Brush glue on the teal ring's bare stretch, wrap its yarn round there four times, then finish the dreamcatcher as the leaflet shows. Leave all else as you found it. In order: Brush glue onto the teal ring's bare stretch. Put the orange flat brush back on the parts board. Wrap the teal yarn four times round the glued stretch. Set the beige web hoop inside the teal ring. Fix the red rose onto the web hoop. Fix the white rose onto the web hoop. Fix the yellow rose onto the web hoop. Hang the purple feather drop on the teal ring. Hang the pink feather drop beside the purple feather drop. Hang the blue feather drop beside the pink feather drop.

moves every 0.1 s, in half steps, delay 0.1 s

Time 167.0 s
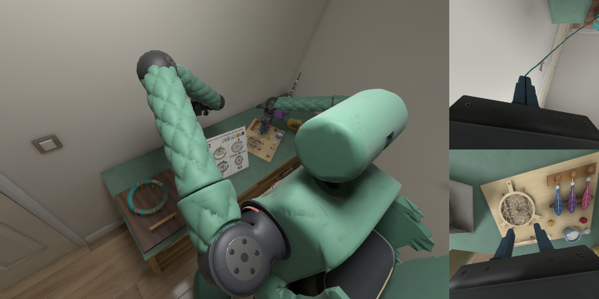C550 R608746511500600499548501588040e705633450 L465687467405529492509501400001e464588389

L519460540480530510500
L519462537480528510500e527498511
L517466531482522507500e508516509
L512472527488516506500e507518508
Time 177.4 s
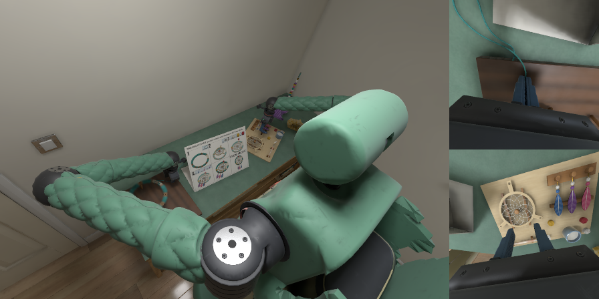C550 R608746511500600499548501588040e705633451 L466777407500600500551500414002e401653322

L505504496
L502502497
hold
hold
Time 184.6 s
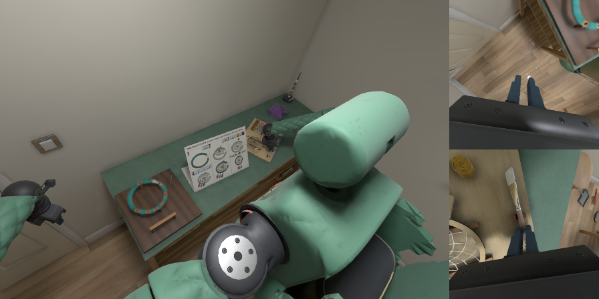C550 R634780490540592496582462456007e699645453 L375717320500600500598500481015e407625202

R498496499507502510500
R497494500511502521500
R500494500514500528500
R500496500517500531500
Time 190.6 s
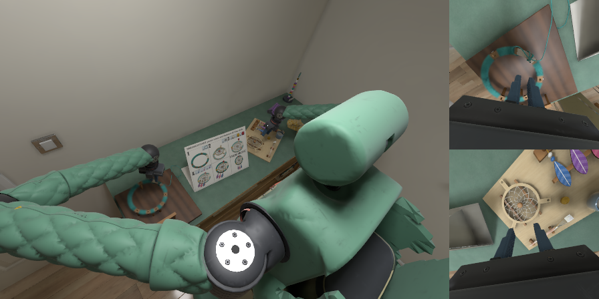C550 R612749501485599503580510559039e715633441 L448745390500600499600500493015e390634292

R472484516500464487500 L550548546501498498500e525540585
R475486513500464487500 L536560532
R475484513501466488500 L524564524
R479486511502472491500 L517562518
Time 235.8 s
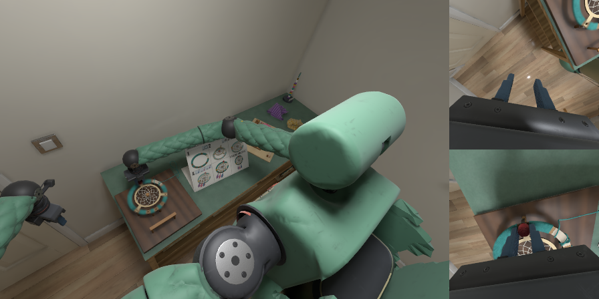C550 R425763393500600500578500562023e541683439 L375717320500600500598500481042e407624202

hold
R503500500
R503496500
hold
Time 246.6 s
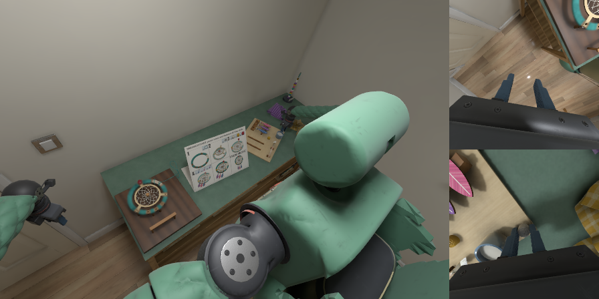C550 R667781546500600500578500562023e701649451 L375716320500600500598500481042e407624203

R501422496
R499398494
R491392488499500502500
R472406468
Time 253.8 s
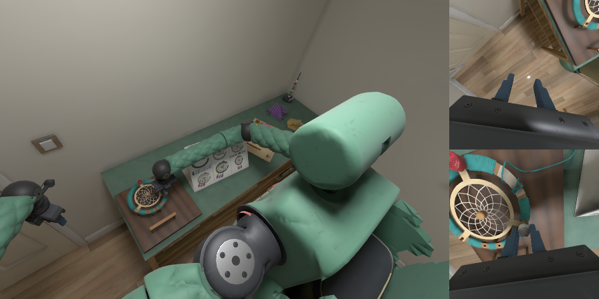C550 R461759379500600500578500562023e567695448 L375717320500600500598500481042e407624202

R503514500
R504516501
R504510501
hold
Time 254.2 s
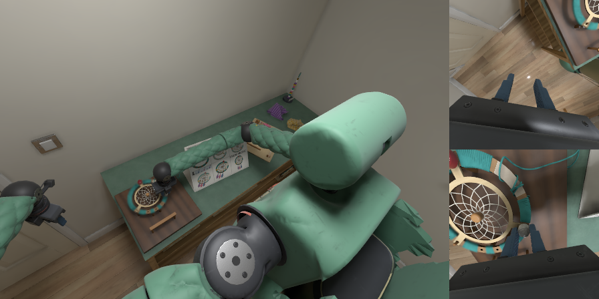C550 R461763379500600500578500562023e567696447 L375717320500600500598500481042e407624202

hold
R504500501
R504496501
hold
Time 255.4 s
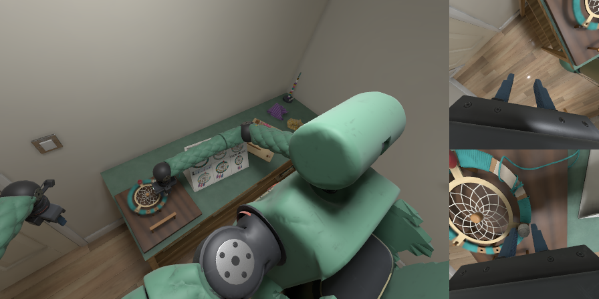C550 R461763379500600500578500562038e568696447 L375717320500600500598500481042e407624202

R503498500
hold
hold
hold
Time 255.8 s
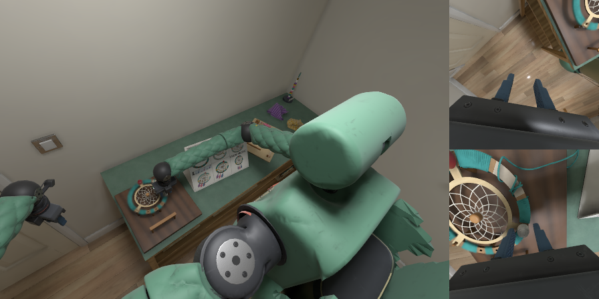C550 R461763379500600500578500562038e568696447 L375717320500600500598500481042e407624202

R509462502
R521432509
R552434525
R585456537e563476543
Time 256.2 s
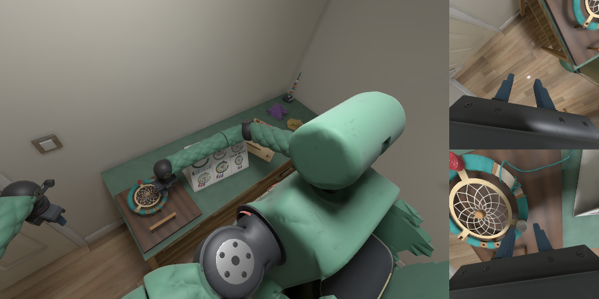C550 R463756380500600500578500562038e569693450 L375717320500600500598500481042e407624202

R600468544e580476547
R601472545e587478541
R600476544e589480536
R601476545e593476534
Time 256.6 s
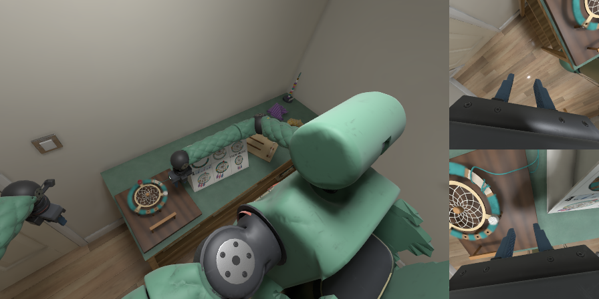C550 R482748389500600500578500562038e587688460 L375716320500600500598500481042e407624202

R600476547e597474532
R597478547e598472527
R598480550e601468523
R598480553e605466518
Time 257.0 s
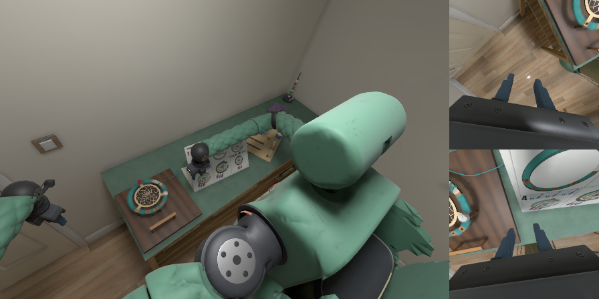C550 R504743399500600500578500562038e610682467 L375717320500600500598500481042e407624202

R598484556e609464513
R596488556e608462507
R595488560e610458501
R595490563e611454497
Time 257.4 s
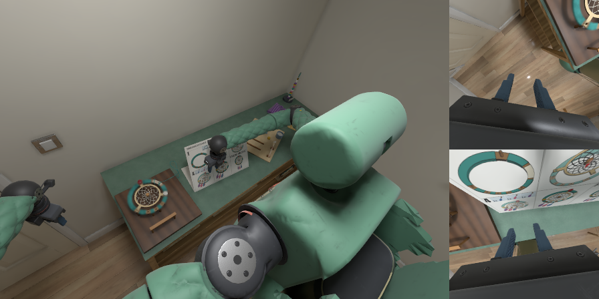C550 R524740411500600500578500562038e636674470 L375717320500600500598500481042e407624202

R592494564e609454490
R591496565e605454485
R588496566e600452481
R587500567
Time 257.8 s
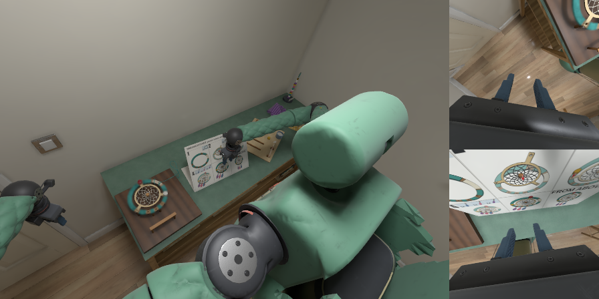C550 R544738425500600500578500562038e662663468 L375717320500600500598500481042e407624202

R587500570
R588502570
R586502572
R586504572
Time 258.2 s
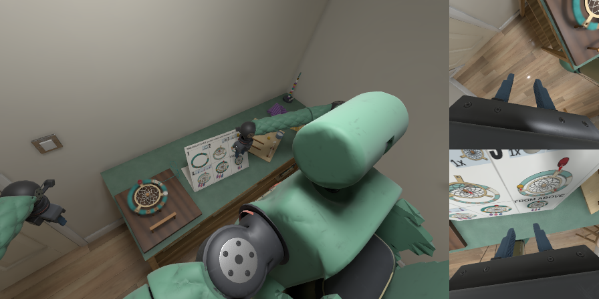C550 R563739441500600500578500562038e684653461 L375717320500600500598500481042e407624202

R585506573
R582506573
R581510578e548464471
R580512579e541468473
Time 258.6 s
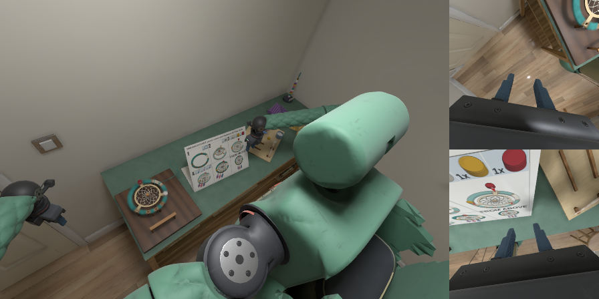C550 R581740456500600500578500562038e700644452 L375717320500600500598500481042e407624203

R577514577e533474477
R577516580
R573518582
R572520583
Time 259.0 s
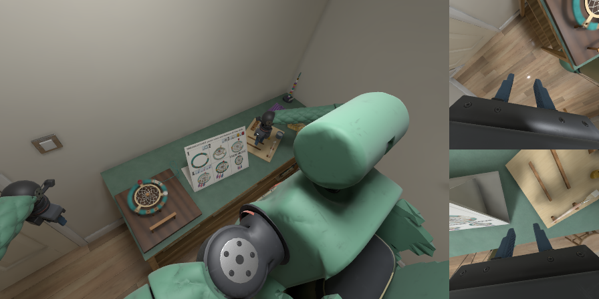C550 R598744474500600500578500562038e710637446 L375717320500600500598500481042e407624203

R569522581
R568524582
R567526587
R564526587
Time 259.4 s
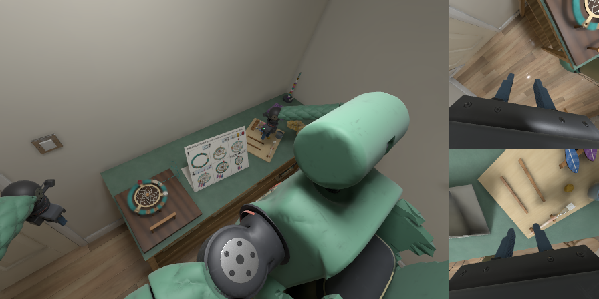C550 R613749492500600499578500562038e713635443 L375717320500600500598500481042e407624203

R564526584
R562528583
R562530580
R555536576e473518522
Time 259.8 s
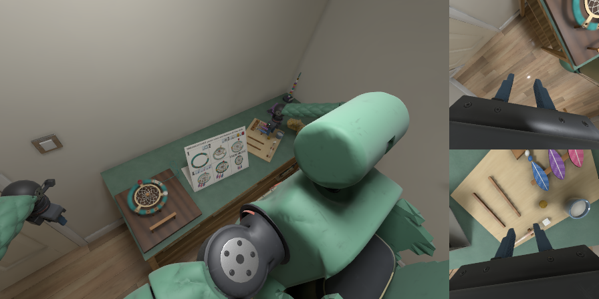C550 R626756512500600499578501562038e712636444 L375717320500600500598500481042e407624203

R535546550
R517552523
R506544505
R501526498
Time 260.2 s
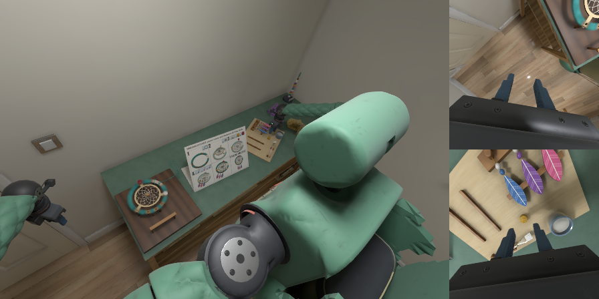C550 R635766523500600499578501562038e707640447 L375716320500600500598500481042e407624203

R500510497
hold
hold
hold
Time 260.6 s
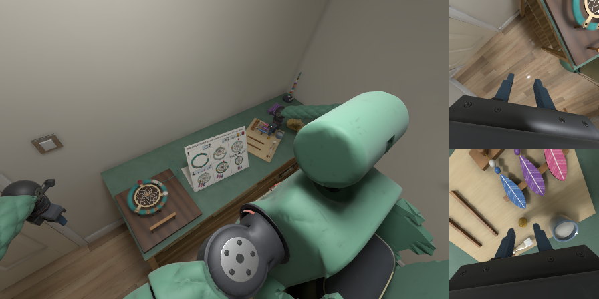C550 R635770524500600500578500562038e706642448 L375716320500600500598500481042e407624202

hold
hold
R500496497
R498496496
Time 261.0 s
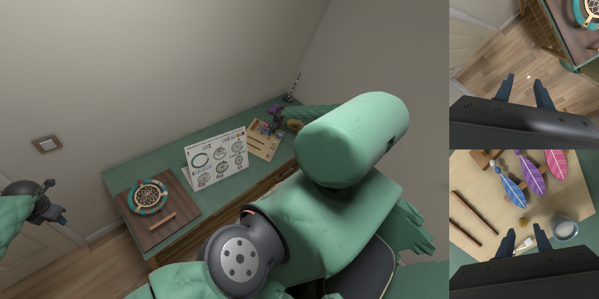C550 R635770524500600500578500562038e706642448 L375716320500600500598500481042e407624203

hold
hold
hold
R501516496
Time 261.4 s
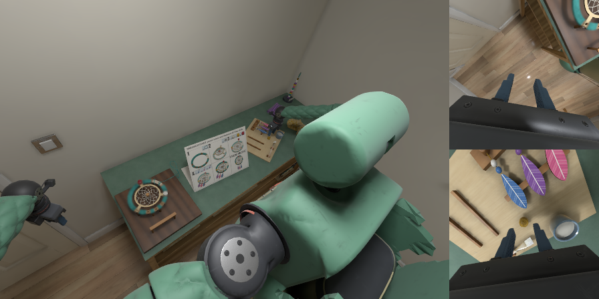C550 R634770523500600500578500562038e706642448 L375716320500600500598500481042e407624203

R501536496
R501540496
R502534497
R501526496
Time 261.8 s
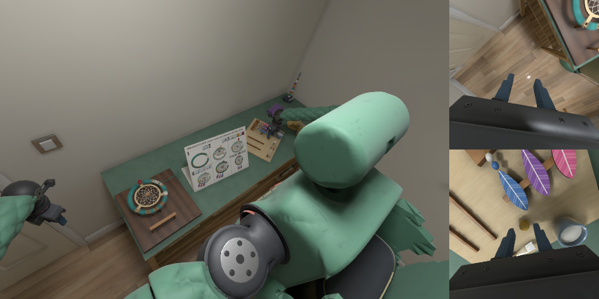C550 R634777523500600500578500562038e704645449 L375717320500600500598500481042e407624203

R500520497
R501510498
hold
hold
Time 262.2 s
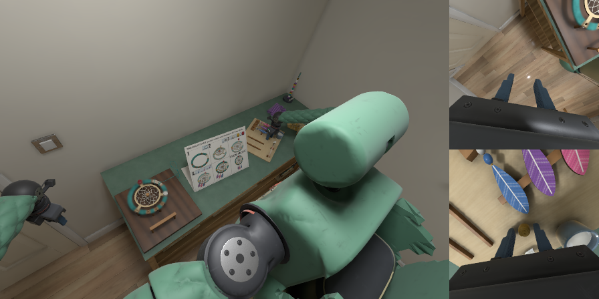C550 R634782523500600500578500562038e702648450 L375716320500600500598500481042e407624202

R500496497500500500462
hold
hold
hold
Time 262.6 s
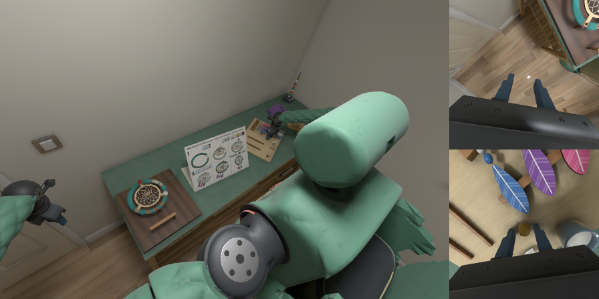C550 R634782523500600500578500562030e702648450 L375716320500600500598500481042e407624203

hold
hold
hold
hold
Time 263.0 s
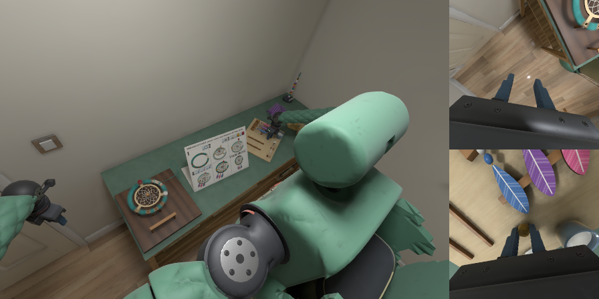C550 R634782523500600500578500562023e702648450 L375716320500600500598500481042e407624203

R501462498
R501424498
R500404497
R496396489
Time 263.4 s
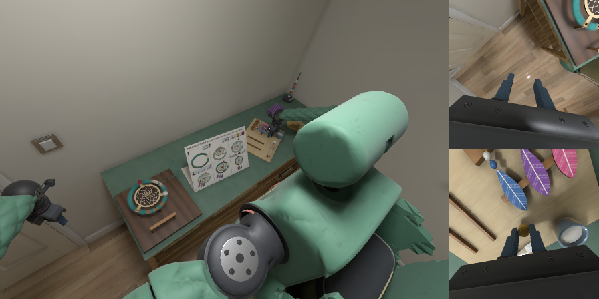C550 R634774523500600500578500562023e705644448 L375716320500600500598500481042e407624203

R480402470500500500500
R463422449
R450442431
R443460420
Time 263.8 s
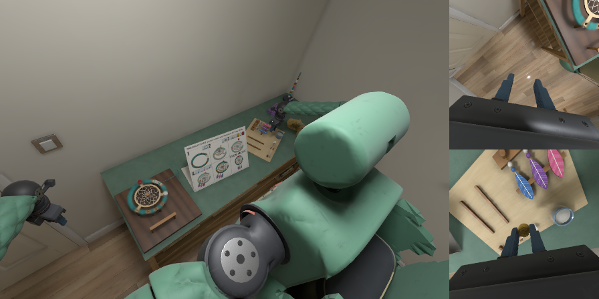C550 R630754517500600500578500562023e712636443 L375716320500600500598500481042e407624202

R439468415
R439470415
R440468414
R439468415e489502511
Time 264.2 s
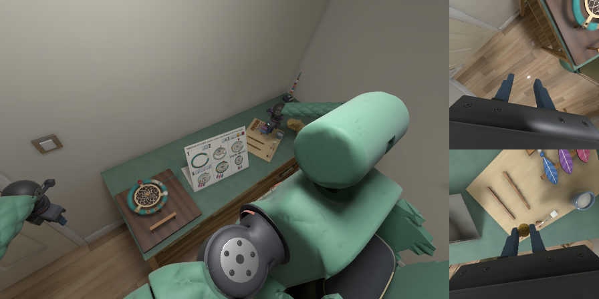C550 R617747499500600500578500562023e714634442 L375717320500600500598500481042e407624203

R436470416e482504517
R432474418
R429478418
R427482421
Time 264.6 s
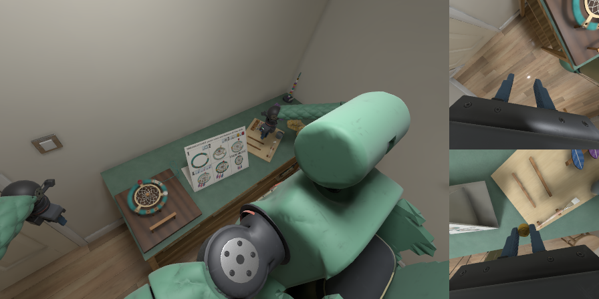C550 R603740481500600500578499562023e713634443 L375716320500600500598500481042e407624203

R426484425
R425486427
R421490429e439536544
R420492431e428536548
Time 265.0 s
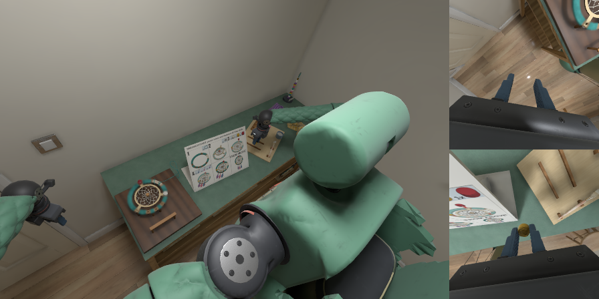C550 R586737464500600500578500562023e705640449 L375717320500600500598500481042e407624203

R418494432
R416498433
R414500434
R414502438
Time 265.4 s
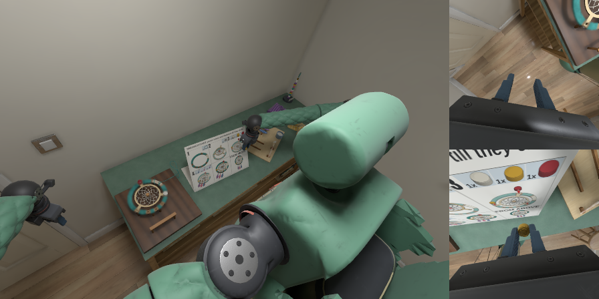C550 R568737450500600500578500562023e690648459 L375717320500600500598500481042e407624203

R415502440e399546539
R414504439e392546535
R414502438e388546530
R412504437e385548525
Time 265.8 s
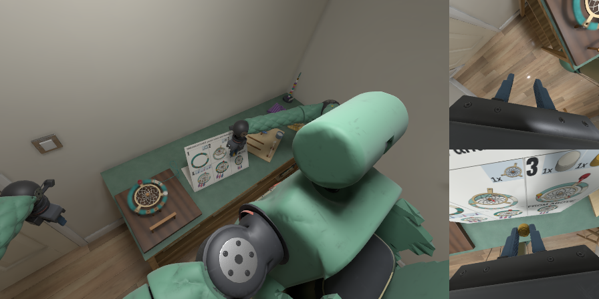C550 R549737436500600500578499562023e669659467 L375717320500600500598500481042e407624203

R414502438e384546519
R417504441e386544513
R417504441e385542508
R415502440e383542501
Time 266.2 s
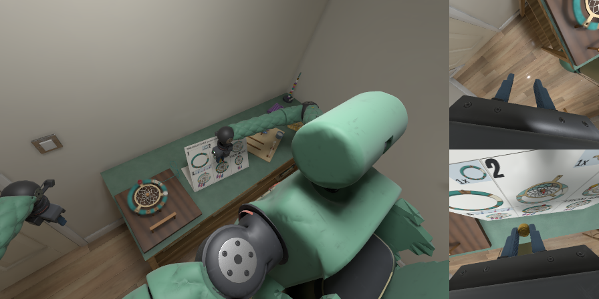C550 R529739423501600500578499562023e645668471 L375717320500600500598500481042e407624202

R412502437e377538496
R414502438e381534491
R414502438e383534485
R415502440e386530481
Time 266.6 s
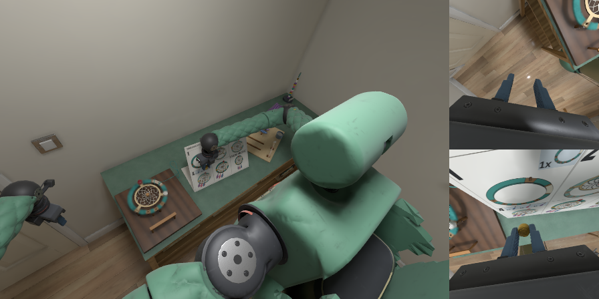C550 R509740410501600500578499562023e619676470 L375717320500600500598500481042e407624202

R415502440e386528475
R414502438e386526471
R414504438e387524466
R415502440e391520461
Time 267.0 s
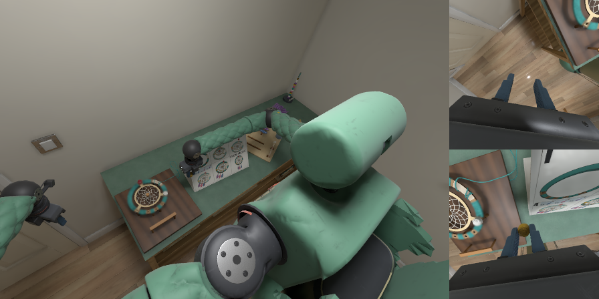C550 R490741396501600500578499562023e596682465 L375717320500600500598500481042e407624202

R414502438e393518455
R414502438e395514452
R417502441e399512450
R414500438e399510445
